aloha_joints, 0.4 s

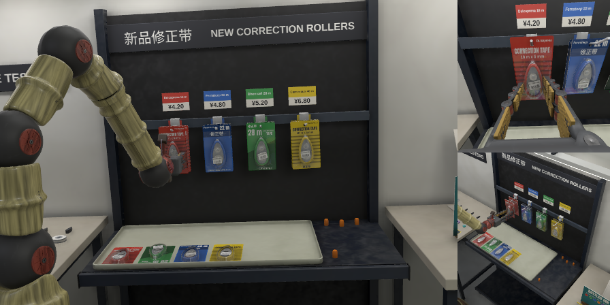R joints 20 2 33 110 148 54 17, 723 -132 257, 99 8 -8, 8 -100 1, 46. Torso joints 40. Base. Camera -862 -551 566, 97 15 -18, 14 -99 -5
[0.357, 0.034, 0.568, 1.922, 2.590, 0.945, 0.299, 0.35, 0.040, 0.000, 0.000, 0.000]

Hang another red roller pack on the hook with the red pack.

[0.348, 0.051, 0.568, 1.903, 2.600, 0.942, 0.294, 0.33, 0.040, 0.000, 0.000, 0.000]
